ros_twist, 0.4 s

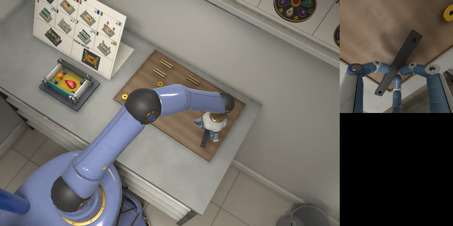R 553 -237 893, 1 -1 -100, 23 -97 1, 19, tips 0 -23 132, 13 9 131, -12 9 132. Base. Camera 39 -266 2079, 38 15 -91, 53 -85 7

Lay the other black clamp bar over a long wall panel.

twist: {linear: {x: -0.041, y: 0.135, z: 0.036}, angular: {x: 0.01, y: 0.00, z: 0.22}}
gripper: {position: 0.005}
thumb: {thumb_x: 0.000, thumb_y: 0.000, thumb_z: 0.000}
index: {index_x: -0.006, index_y: 0.002, index_z: -0.004}
middle: {middle_x: 0.003, middle_y: 0.004, middle_z: -0.003}
cmd_vel: {linear: {x: 0.000, y: 0.000}, angular: {z: 0.000}}
